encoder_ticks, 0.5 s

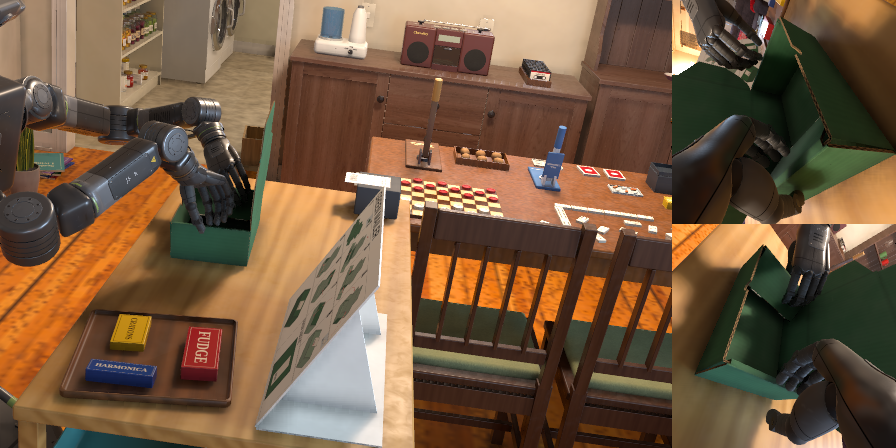R joints 89 10 -66 85 71 -70 -21, 548 103 97, 31 -2 -95, 9 100 1, 30, tips 15 24 124, 21 70 125, 4 70 125, -12 70 121, -27 72 109. L joints 33 67 -10 110 85 -63 -54, 517 347 59, 49 12 -86, -37 92 -8, 43, tips 16 -18 124, 21 -76 125, 4 -77 125, -13 -77 122, -28 -80 109. Torso joints 183. Base. Camera 1125 -1404 779, -19 91 -38, 96 25 12
3057,2161,1300,3014,2860,1253,1814,30,15,24,124,21,70,125,4,70,125,-12,70,121,-27,72,109,2427,2805,1938,3302,3018,1336,1438,43,16,-18,124,21,-76,125,4,-77,125,-13,-77,122,-28,-80,109,183,0,0,2048

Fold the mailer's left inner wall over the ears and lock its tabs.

3054,2158,1293,3010,2858,1250,1813,33,15,24,125,22,76,127,4,70,126,-12,70,121,-27,72,109,2525,2778,1843,3273,2975,1232,1356,45,15,-16,125,21,-76,126,4,-78,125,-13,-78,122,-28,-80,109,183,0,0,2048
